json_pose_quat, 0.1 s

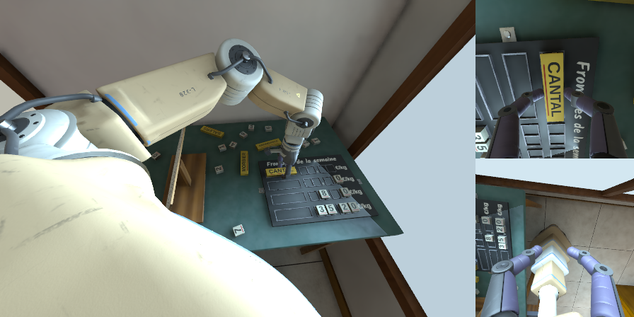R 336 -309 1126, 0 -1 -100, -65 -76 1, 40, tips 0 -29 146, 0 28 147. L 462 140 891, 0 0 -100, 71 71 0, 30, tips 0 22 145, 0 -24 146. Base. Head 40 52. Camera 76 47 1432, 47 39 -79, 64 -77 0
{"right": {"position": [0.336, -0.309, 1.126], "rotation": [0.007, 0.938, -0.347, 0.001], "gripper": 0.040, "thumb": [0.000, -0.029, 0.146], "index": [0.000, 0.028, 0.147]}, "left": {"position": [0.462, 0.140, 0.891], "rotation": [0.000, -0.382, -0.924, 0.002], "gripper": 0.030, "thumb": [0.000, 0.022, 0.145], "index": [0.000, -0.024, 0.146]}, "base": [0.000, 0.000, 0.000], "head": [0.697, 0.912]}

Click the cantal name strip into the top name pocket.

{"right": {"position": [0.335, -0.309, 1.126]}, "left": {"position": [0.463, 0.142, 0.906], "rotation": [-0.001, -0.382, -0.924, 0.001], "gripper": 0.036, "thumb": [0.000, 0.026, 0.145], "index": [0.000, -0.027, 0.146]}}
